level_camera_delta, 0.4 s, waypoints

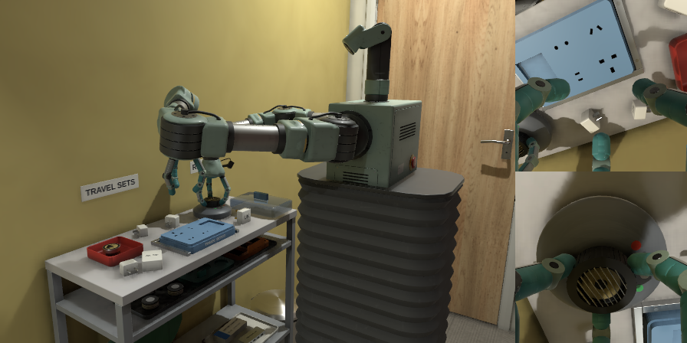R -159 417 1406, 0 100 0, 28 1 -96, 51, tips 0 -33 146, 30 17 146, -29 17 146. L -216 303 1153, -4 100 3, -48 0 -88, 62, tips 0 39 147, 34 -20 147, -34 -19 147. Base. Camera 472, 0 22 98, 100 0 0

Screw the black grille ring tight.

R500504500499622500485t500520493i474486489m525484488 L500500500500500500501t500500500i500500500m499500500 B500500500
